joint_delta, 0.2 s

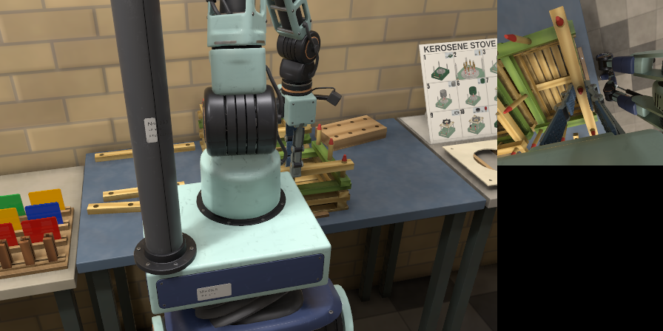R joints 8 19 -28 139 21 26 36, 289 -175 141, 0 0 -100, -100 1 0, 23. Torso joints 399. Base. Camera -652 138 726, 84 -19 -51, -22 -98 -1

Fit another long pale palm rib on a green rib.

R526524527503531473470477 B500500500
